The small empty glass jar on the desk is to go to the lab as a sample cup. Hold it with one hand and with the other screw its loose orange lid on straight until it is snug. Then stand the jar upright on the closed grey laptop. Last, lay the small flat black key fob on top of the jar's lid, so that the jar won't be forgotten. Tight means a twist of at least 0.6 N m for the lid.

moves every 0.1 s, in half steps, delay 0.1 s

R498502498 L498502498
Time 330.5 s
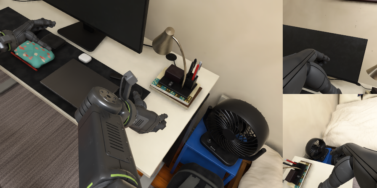C550 R518625341519553583581540456081t513490603i518589604m503590605r489590602l476588586e498574245 L434636419588544519501538408081t513510603i518411604m503411605r489410602l476412586e332668386

hold
R502506498500496502500
R506512501498488502500e518524486
R512520502498478504500e533544478
R516530502495470505500e546568468
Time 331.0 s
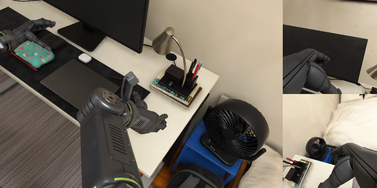C550 R519627342513554583582540460081t513490603i518589604m503590605r489590602l476588586e500577243 L434636419588544519501538408081t513510603i518411604m503411605r489410602l476412586e332668386

R520540501497462506500e553590460
R524548501499454504500e558614453
R526558499502448500500e557638451
R529570496504444497500e549660450
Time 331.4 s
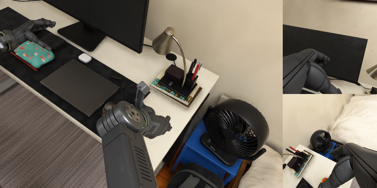C550 R521632342495555583588542478081t513490603i518589604m503590605r489590602l476588586e507589238 L434636419588544519501538408081t513510603i518411604m503411605r489410602l476412586e332668386

R527582493507444491500e536678452
R525592491512444485500
R519600490517448480500
R513608492519452476500
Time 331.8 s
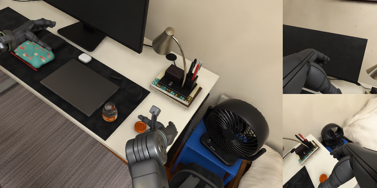C550 R526645341471552580592538509081t513490603i518589604m503590605r489590602l476588586e514618230 L435636419588544519501538408081t513510603i518411604m503411605r489410602l476412586e332668386

R505612493520458472500e458690481
R497614492518466470500e443674489
R491610493518472470500e430662497
R484602496516478472500e425642505
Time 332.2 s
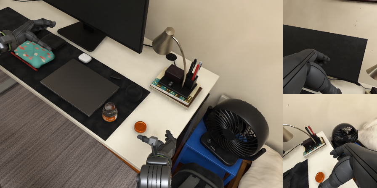C550 R526666340459549577591519536081t513490603i518589604m503590605r489590602l476588586e506657225 L435636419588544519501538408081t513510603i518411604m503411605r489410602l476412586e332668386

R482590498513484473500e426620511
R480578499511488477500e432598512
R482562500506492481500e442574513
R486544500506496485500e458550511
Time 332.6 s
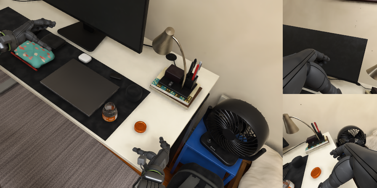C550 R524678340459549577590506544081t513490603i518589604m503590605r489590602l476588586e496672226 L434636419588544519501538408081t513510603i518411604m503411605r489410602l476412586e332668386

R492526501503498490500e477528507
hold
hold
hold
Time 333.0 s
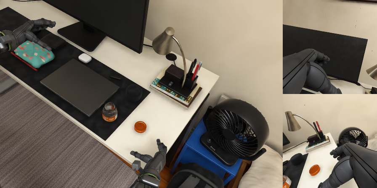C550 R523682340461550577589500545081t513490603i518589604m503590605r489590602l476588586e490679228 L434636419588544519501538408081t513510603i518411604m503411605r489410602l476412586e333668386

hold
hold
hold
R496502498
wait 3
L513506494501504504500
L532510484505508509500
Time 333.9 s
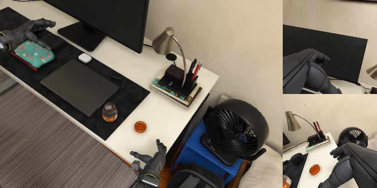C550 R522682340461550577589500545081t513490603i518589604m503590605r489590602l476588586e490679227 L435636419588544519501538408081t513510603i518411604m503411605r489410602l476412586e333668386

L564520470510514519500
L590528455513520526500
L610536441516524532500
L618540430518528537500e611492528
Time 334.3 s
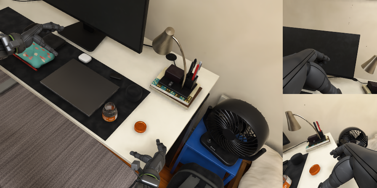C550 R522682340461550577589500545081t513490603i518589604m503590605r489590602l476588586e490679227 L445640414584553514489542410081t513510603i518411604m503411605r489410602l476412586e345670390

L619542422519528539500e614486525
L615544418519530539500e614480521
L615548418517530538500e617480513
L615550420517530540500e618478505
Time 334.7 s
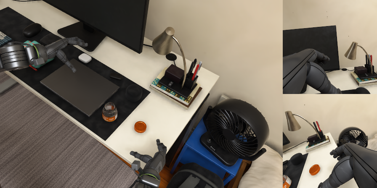C550 R522683340461550577589500545081t513490603i518589604m503590605r489590602l476588586e490679227 L463646403574567509469546417081t513510603i518411604m503411605r489410602l476412586e359669392

L617554422517530540500e621474497
L616556424519530539500e620470491
L616562428519530539500e619468483
L616566430517530538500e615452482
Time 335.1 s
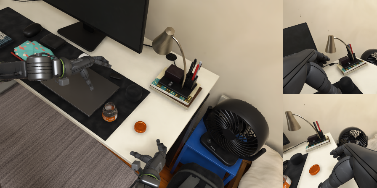C550 R523683340461550577589500545081t513490603i518589604m503590605r489590602l476588586e490679227 L482655390558581505445544429081t513510603i518411604m503411605r489410602l476412586e378665392

L615572436517530538500e612444478
L610578441517528538500e609444469
L599586452518528537500
L585590462516526534500
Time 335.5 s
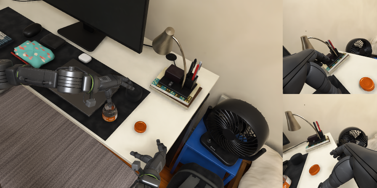C550 R523683340461550577589500545081t513490603i518589604m503590605r489590602l476588586e490679227 L503669378537593507423534446081t513510603i518411604m503410605r489410602l476412586e401656386

L564580474513522526500
L542564485510516519500e548482470
L521540493e526482485
hold
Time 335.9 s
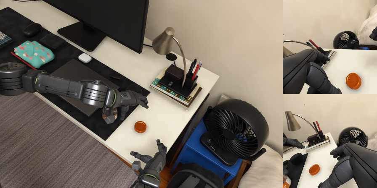C550 R523683340461550577589500545081t513490603i518589604m503590605r489590602l476588586e490679227 L513681374523597510413525458081t513510603i518411604m503411605r489410602l476412586e410654381

hold
hold
L498502500500500500500
hold
L502506500500500502500t500495501i500505501m500506500r500506500l500504502
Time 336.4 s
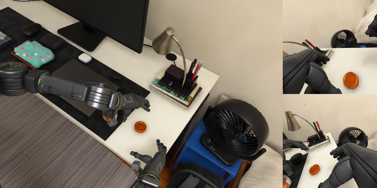C550 R523683340461550577589500545081t513490603i518589604m503590605r489590602l476588586e490679227 L514683374522597510412524459081t513510603i518411604m503410605r489410602l476412586e410653380

L508512499497500506500t500489501i500511501m500511500r500511500l500508504e515486492
L518528498495500511500t500492501i500512501m500512500r500512500l500508504e530474484
L528546500492500519500t500495500i500505500m500505500r500505500l500506503e544460471
L530562500489500525500t500495500i500503500m500504500r500504500e556464455
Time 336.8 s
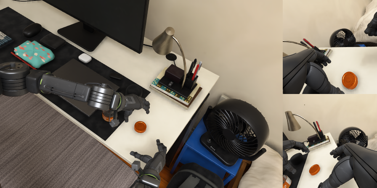C550 R522683340461550577589500545081t513490603i518589604m503590605r489590602l476588586e490679227 L515685374519598509411521459068t513502605i518421606m503420605r490420602l476419589e412652379

L528568502487500527500t500492501i500503500m500502500e560476441
L520568501489500523500t500498500i500501500
L510560501492500517500t500492500i500504500m500502500
L504550501t501482499i500509500m500505500
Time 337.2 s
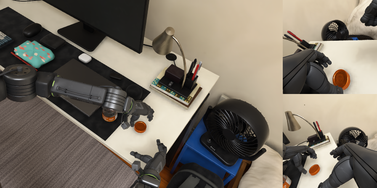C550 R523683340461550577589500545081t513490603i518589604m503590605r489590602l476588586e490679227 L520696374504600502409505458059t513496605i518425606m503424605r490423602l476422591e421648371

L500538500t500498500i500502500m500502500
L498528500500500502500t500507500i500497500m500499500
L496524499t500512500i500494500
Lt500510499
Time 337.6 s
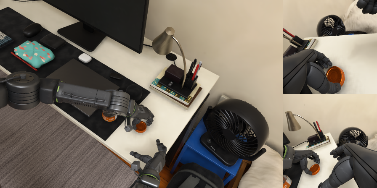C550 R522682340461550577589500545081t513490603i518589604m503590605r489590602l476588586e490679227 L520702373500600500409500458056t513494605i518427606m503426605r490424602l476422591e424650365

Lt500503500
Lt500500499
Lt500498500
Li500498499
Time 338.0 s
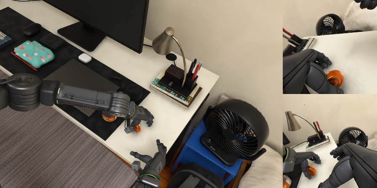C550 R522682340461550577589500545081t513490603i518589604m503590605r489590602l476588586e490679227 L520704374500600500409500458061t513499604i518425606m503425605r490424602l476422591e424650365

Lm500498500
hold
L498502500m500498501
L498498500i500501500m500497501
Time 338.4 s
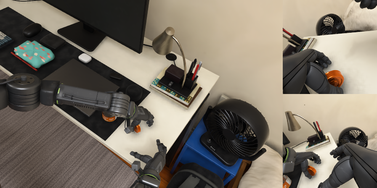C550 R522683340461550577589500545081t513490603i518589604m503590605r489590602l476588586e490679227 L520704374500600501409500458060t513497604i518424605m503425604r490424602l476422591e424650365

L498492502
L500484502i500501501m500497501
L502478502m500499500
L504476502m500501500
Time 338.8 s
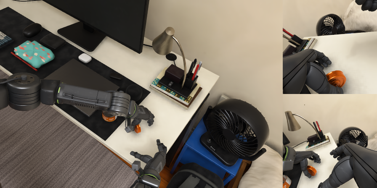C550 R523683340461550577589500545081t513490603i518589604m503590605r489590602l476588586e490679227 L521702374500600500409500458061t513497604i518424605m503423606r490424602l476422591e424650365

L506478503
L509482505
L511484507m500501500
L513486508
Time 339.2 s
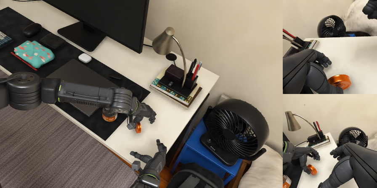C550 R523683340461550577589500545081t513490603i518589604m503590605r489590602l476588586e490679227 L522699375500600500409500458060t513497604i518425606m503424606r490424602l476422591e426648364

L511490507
L508494503
hold
hold
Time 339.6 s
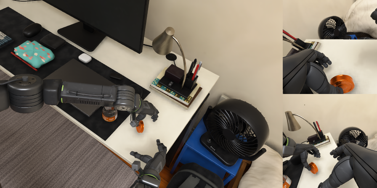C550 R523683340461550577589500545081t513490603i518589604m503590605r489590602l476588586e490679227 L525697376499600500409500458060t513497604i518425606m503424606r490424602l476422591e429645360

hold
hold
hold
hold
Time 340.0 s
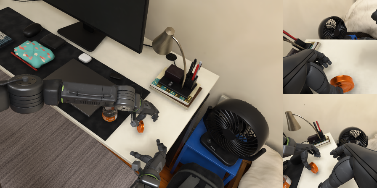C550 R523683340461550577589500545081t513490603i518589604m503590605r489590602l476588586e490679227 L525697376500600500409500458060t513497604i518425606m503424606r490424602l476422591e429645360

L494500499
hold
hold
hold
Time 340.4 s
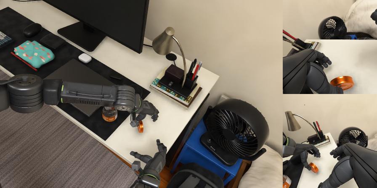C550 R523683340461550577589500545081t513490603i518589604m503590605r489590602l476588586e490679227 L524697376500600500409500458060t513497604i518425606m503424606r490424602l476422591e428645360

hold
L496498498503502494500t500503500i500497500m500497500r500498500l500498499
L497494496504506486500t500508500i500491500m500492500r500492500l500494497
L495490493507512479500t500511500i500491500m500489500r500492500l501493497
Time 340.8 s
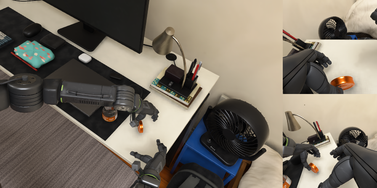C550 R523683340461550577589500545081t513490603i518589604m503590605r489590602l476588586e490679227 L524697376501600501409501459063t513498604i518423606m503423606r490423602l477422591e428646361

L493488491509514473500r500492500l500494497
L491486491512516471500i500496499r500495500l499494497
L491486489510516471500l499496498
L493490491507514475500t500501500e471508537
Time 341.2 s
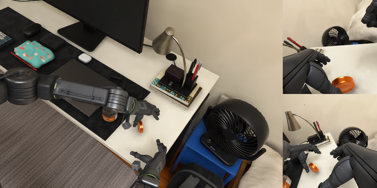C550 R523683340461550577589500545081t513490603i518589604m503590605r489590602l476588586e490679227 L524695375516599506407517467081t513508604i518414605m503413606r489413602l477416588e421649370

L499492494506510483500r500499500
L518492500
L540490505
L545490508500500498500
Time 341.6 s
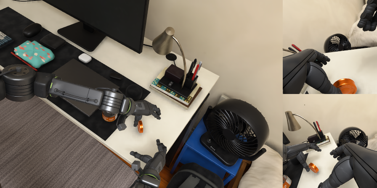C550 R522683340461550577589500545081t513490603i518589604m503590605r489590602l476588586e490679227 L526693374525596508408527472081t513509604i518413605m503413606r489412602l476413587e418650374

L539492509
L524494505
hold
L502498500
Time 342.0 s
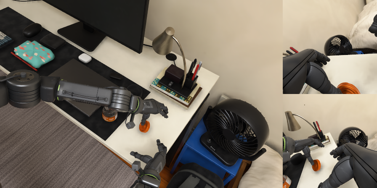C550 R523683340461550577589500545081t513490603i518589604m503590605r489590602l476588586e490679227 L533692375526596508408527472081t513509604i518413605m503413606r489412602l476413587e424648366

hold
hold
hold
L492506497499500504500
L487514494497502508500
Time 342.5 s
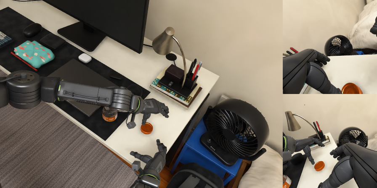C550 R523683340461550577589500545081t513490603i518589604m503590605r489590602l476588586e490679227 L533691376526596508408527472081t513509604i518413605m503413606r489412602l476413587e425647365

L477526491494504515500
L469536488493504523500
L466542486492504529500
L464544483492504529500t500495501i500503501m500502500r500502500l500502501
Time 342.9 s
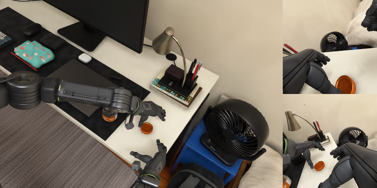C550 R523683340461550577589500545081t513490603i518589604m503590605r489590602l476588586e490679227 L529696374517598505405518473081t513509604i518413605m503413606r489412602l476413587e425648365

L470540486493504525500t500489501i500508501m500508500r500508500l500506503
L475534491494502519500t500486500i500511500m500511499r500511500l501509504
L483524494496502514500t500490500i500510500m500511500r500511500
L490516497497500510500t500497499i500503499m500505500r500504500l500506502
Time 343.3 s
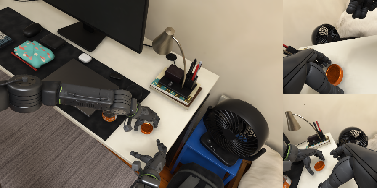C550 R523683340461550577589500545081t513490603i518589604m503590605r489590602l476588586e490679227 L524703372502600501403502475059t513496605i518424606m503423605r489422602l477422590e426649362

L494510497t500499500i500503500m500504500r500504500
Lt500494500m500501500r500503500l500502501
Lt500489500i500504500m500502500
Lt500484499i500506500m500504500
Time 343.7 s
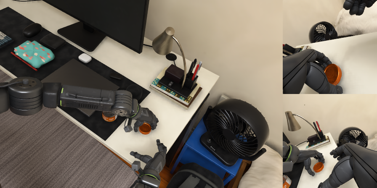C550 R523682340461550577589500545081t513490603i518589604m503590605r489590602l476588586e490679227 L524704372500600500403500474054t513492605i518426606m503425605r490426602l477424591e427649361

Lt500504500i500501500m500503500
Lt500508500
Lt500510500
Lt500508500
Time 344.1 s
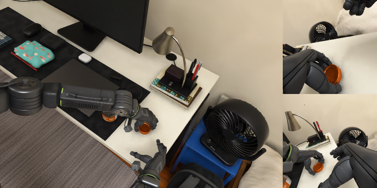C550 R523683340461550577589500545081t513490603i518589604m503590605r489590602l476588586e490679227 L524704372500600500403500474054t513494605i518428605m503427605r490427602l477425592e427649361

Lt500502500
Lt500499500m500502501
Lt500497500
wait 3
L496502499t500495500i500505500m500506500r500505500l500505500
Lt500489500i500511500m500511500r500511500l500510500
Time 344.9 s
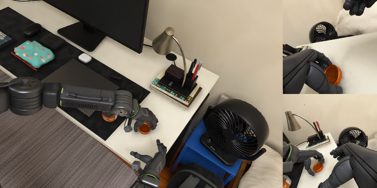C550 R523683340461550577589500545081t513490603i518589604m503590605r489590602l476588586e490679227 L524704372500600500403500474053t513493605i518428606m503428605r490428602l477426592e427649361

Lt500489500i500511500m500512500r500512500l500511500
Lt500496500i500501500m500501500r500504500l500503500
Lt501482497i500506499m500502499
L496502499t502468492i500512497m500505498
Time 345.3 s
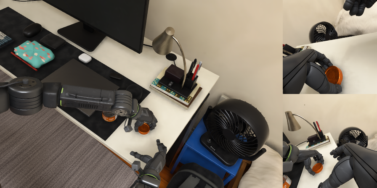C550 R522683340461550577589500545081t513490603i518589604m503590605r489590602l476588586e490679227 L524704372500600500403500474045t513490605i518433606m503432605r489436602l477434592e427649361

L496500499t503465490i499516497m500508498
L496494499500498500500t503466489i499521495m501513497r500502500l500501500
L496480501500492500500t503468490m501514497r500506499l500504500
L494462501500484500500
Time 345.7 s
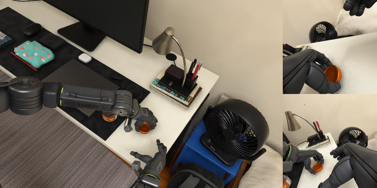C550 R523683340461550577589500545081t513490603i518589604m503590605r489590602l476588586e490679227 L524703372500600500403500474042t513486604i518432605m503431605r489435603l477434592e427649361

L492444503500472500500r501506499
R496500499 L488434502500464500500t501474493i499516497m500511498r501504499
R491494509500498500500 L481430506500458500500t500473493i499517497e494456528
R483488520500496500500 L475432507500454500500t500469491i499519497m501512498
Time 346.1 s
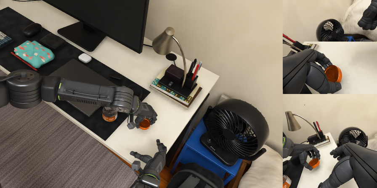C550 R522682340461550577589500545081t513490603i518589604m503590605r489590602l476588586e490679228 L522693372500600500410500456043t514488605i517433605m503432605r489438602l477438592e426644366

R471476541500492500500 L468436510502452500500t501466489i500520496
R458468557500488500500 L462440513500450500500m501512497e491452525
R448466574500486500500 L454448516500450500500e488446529
R443472583500484498500 L445456521500452500500m500513497e486444532
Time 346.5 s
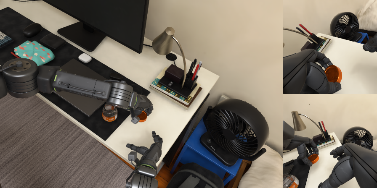C550 R518679347457550575587500549081t513490603i518589604m503590605r489590602l476588586e493680232 L518683374500600500423500436042t514487604i518433605m503432605r489437602l477438592e424639369

R443488587500484498500 L439468522500452500500e480444534
R443506587500484500500 L434476524500452502500e480448530
R446530578500484500500 L432488526500452502500e481452526
R450544564500486500500 L430496525500452502500e481438520
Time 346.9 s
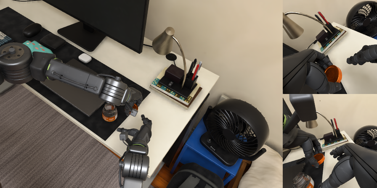C550 R507678363450550570581500558081t513490603i518589604m503590605r489590602l476588586e497685249 L507678378500600500447500415042t514487604i518433605m503432605r489437602l477438592e420629377

R458548545500488500500 L430504525500450502500e484432512
R470542526500492500500 L430510525500450502500e485430506
R482526512 L432516526500452502500e490438501
L436518524500456502500e492446497
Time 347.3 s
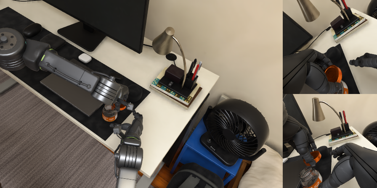C550 R502684369446550568578500562081t513490603i518589604m503590605r489590602l476588586e495688254 L496679383500600500472500404042t514487604i518433605m503432605r489437602l477438592e417618379

R496506501 L449518520500464502500e495460495
L462514515500472500500e499474496
hold
L488504502
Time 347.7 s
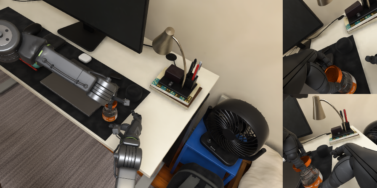C550 R502685369446550568578500563081t513490603i518589604m503590605r489590602l476588586e494688254 L489681386500600500490500401042t514487604i518433605m503432605r489437602l477438592e416613378

hold
hold
hold
R491506507 L498502500
R482514518t500502501i500498501m500497500r500497500l500498501 Lt500466489m501513497
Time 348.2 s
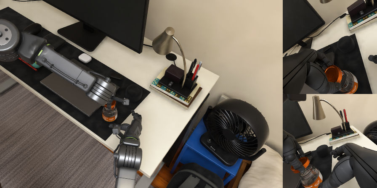C550 R502685369446550568578500562081t513490603i518589604m503590605r489590602l476588586e494688254 L489681386500600500491500400042t514487604i518433605m503432605r489437602l477438592e416613378

R470526532t500505501i500495501m500495500r500495500l500497502 L498504500
R458536545t500504501m500495500r500495500 L498504500
R453540554t500505500i500495500m500495500r500496500 L498504500
R451542556500498498500t500510502i500496501m500498500r500497500l500497501 L498504498
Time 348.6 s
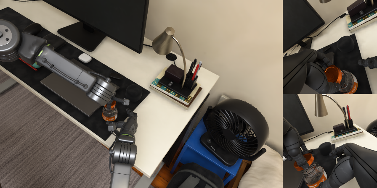C550 R496690376446550567578500563077t513494604i518583605m503584605r490584602l476585587e490692260 L489682386500600500490500400042t512487604i519433605m503432605r489437602l477438592e416613378

R455538551t500502500i500499500m500498500l500499501 L498504498
R462532542t500507501i500496501m500497500r500494500l500495502 L498504498
R470524530t500498499i500500499m500498500r500498500l500490503 L500504500
R477516523t500504499i500495499m500493500r500494500l500494503 L500504500
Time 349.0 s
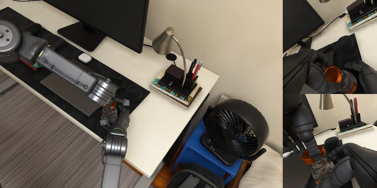C550 R490695383445550567577500563068t513501605i518580606m503581605r490580602l476581589e486694266 L489682386500600500490500400042t512487604i519433605m503432605r489437602l477438592e417614378

R486510514t500508499i500491499m500489500r500490500l500493502 L498504500
Rt500510500i500488500m500488500r500488500l500490501 L498504500t503466489i498520496
Rt500512500i500487500r500488500l501487500 L498504500498498500500
Rt500506500i500497500m500499500r500499500l500498500 L498504500
